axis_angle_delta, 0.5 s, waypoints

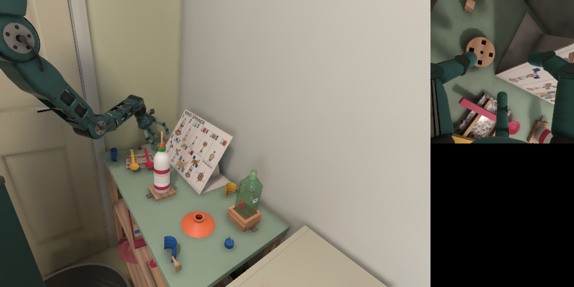R 645 -79 89, 29 -52 -81, -57 -77 29, 81, tips 0 -49 153, 42 24 153, -42 24 152. Base. Camera -305 -602 587, 88 19 -43, 26 -96 11

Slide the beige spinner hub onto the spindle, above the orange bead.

position: 1.0 0.8 -0.2; rotation: 0.73 -0.63 0.27 3.6; gripper: 8.1; thumb: 0.0 0.0 0.0; index: 0.0 0.0 0.0; middle: 0.0 0.0 0.0
base: 0.0 0.0 0.0
